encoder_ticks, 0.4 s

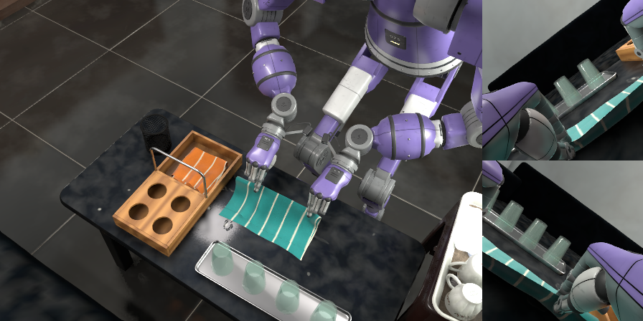R joints 20 41 -46 108 -63 -39 95, 379 -141 485, 44 7 -90, 88 15 45, 0, tips 13 42 126, 18 54 126, 7 45 63, -10 43 55. L joints 21 17 -53 101 -70 -56 86, 363 19 485, 45 1 -89, -89 -2 -45, 0, tips 15 -34 125, 17 -48 125, 7 -45 63, -10 -43 56. Torso joints 231. Base. Camera 958 252 1485, -49 -38 -79, -61 79 0
2276,2513,1523,3282,1327,1607,3132,0,13,42,126,18,54,126,7,45,63,-10,43,55,2289,2236,1440,3200,1252,1415,3031,0,15,-34,125,17,-48,125,7,-45,63,-10,-43,56,231,0,0,2048

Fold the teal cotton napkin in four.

2230,2485,1517,3194,1067,1594,3356,0,16,62,118,20,33,118,7,45,63,-10,43,55,2271,2232,1400,3105,1087,1393,3201,0,17,-55,118,20,-32,118,7,-45,63,-10,-42,56,231,0,0,2048
